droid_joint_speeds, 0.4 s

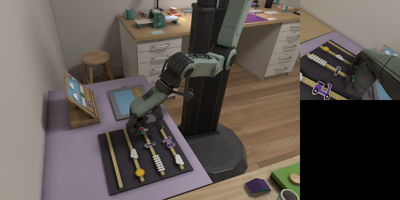R joints 55 14 97 -17 -74 33, 394 -517 27, 10 -5 -99, 4 -100 5, 14, tips 22 33 129, 23 79 131, 8 53 90, -14 48 80. Torso joints 655. Base. Camera 940 -638 577, -78 20 -59, 25 97 -1

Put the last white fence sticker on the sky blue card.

[-0.31, 0.30, -0.45, -0.04, 0.04, 0.35, 0.88, 0.000, 0.000, 0.000, 0.000, 0.000, 0.000, 0.000, 0.000, 0.000, 0.000, 0.000, 0.000, 0.000, 0.000, 0.000, 0.000]
